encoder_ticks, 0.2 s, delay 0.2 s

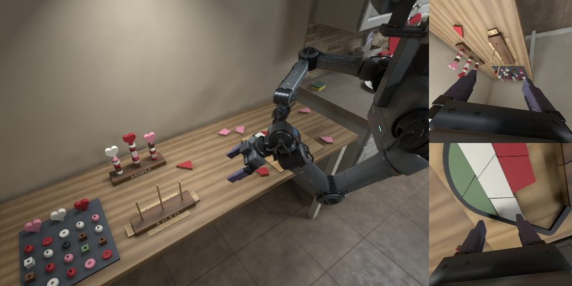R joints 89 26 -108 102 -72 -5 42, 442 -113 62, 1 -1 -100, -83 -55 0, 62. L joints 28 -5 18 121 -24 -103 21, 578 332 298, 69 11 -71, -27 95 -12, 94. Torso joints 551. Base. Camera 455 923 903, 23 -74 -64, -96 -29 -1
3062,2342,815,3210,1229,1990,2529,62,2366,1994,2254,3421,1770,879,2290,94,551,0,0,2048

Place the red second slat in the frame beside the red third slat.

3059,2203,817,3087,1229,2030,3027,62,2365,1994,2255,3421,1770,881,2290,94,552,0,0,2048
